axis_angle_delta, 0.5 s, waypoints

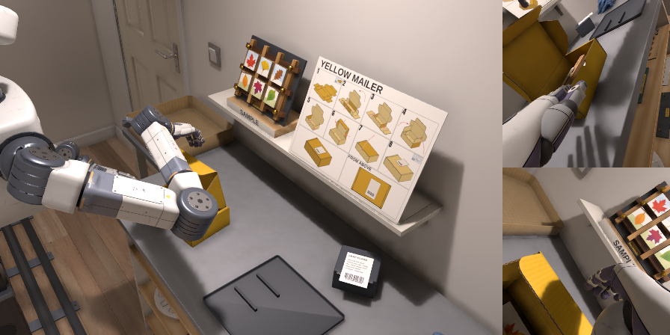R 519 -21 1090, 21 -5 -98, 88 45 16, 79, tips 15 0 124, 21 94 126, 4 94 126, -12 94 122, -28 95 107. L 330 167 872, 13 -15 -98, -65 73 -20, 30, tips 55 -104 74, 27 -144 97, 4 -153 102, -18 -145 97, -40 -123 85. Base. Camera -53 -1118 1899, 49 65 -58, 79 -61 -1

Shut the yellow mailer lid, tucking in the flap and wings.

right position: 2.6 -12.0 0.9; rotation: 0.17 0.47 0.87 16.0; gripper: 7.9; thumb: 0.0 0.0 0.0; index: 0.0 -0.1 0.0; middle: 0.0 0.0 0.0; ring: 0.0 0.0 0.0; little: 0.0 0.0 0.0
left position: 9.2 9.3 6.0; rotation: 0.13 0.00 -0.99 16.2; gripper: 3.0; thumb: 0.0 0.0 0.0; index: 0.0 0.0 0.0; ring: 0.0 0.0 0.0; little: -0.1 0.0 -0.1
base: 0.0 0.0 0.0
